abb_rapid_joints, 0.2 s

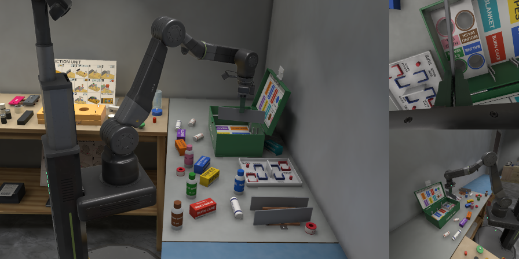R joints -8 35 67 0 78 43, 613 10 1019, 0 -1 -100, 58 82 -1, 3. Torso joints 408. Base. Camera -279 -1318 1642, 41 81 -42, 90 -43 4
MoveAbsJ [-8.0,35.3,66.9,-0.5,78.0,43.5], vmax, fine, tool0;
g_MoveTo 2.8;
Set_torso [407.8];
Set_base [0.0,0.0,0.0];

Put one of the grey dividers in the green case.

MoveAbsJ [-12.8,37.9,61.8,-0.1,80.1,49.6], vmax, fine, tool0;
g_MoveTo 0.0;
